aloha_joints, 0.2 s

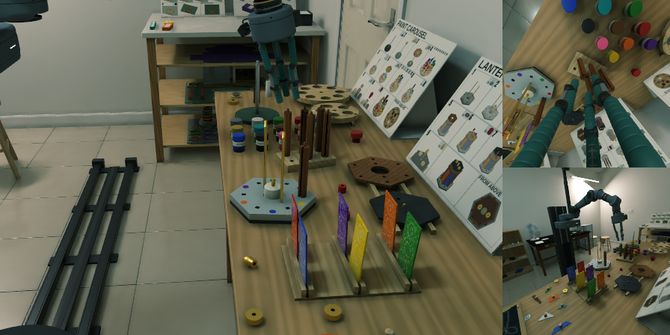R joints -23 17 63 55 -18 57 -4, 764 109 1001, 23 -1 -97, 6 100 0, 31. Torso joints 891. Base. Camera 564 -1033 1360, 9 90 -43, 100 -10 0
[-0.397, 0.291, 1.099, 0.964, -0.314, 0.990, -0.067, 0.24, 0.891, 0.000, 0.000, 0.000]

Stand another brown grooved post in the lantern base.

[-0.337, 0.292, 1.139, 0.882, -0.148, 1.072, -0.003, 0.24, 0.891, 0.000, 0.000, 0.000]
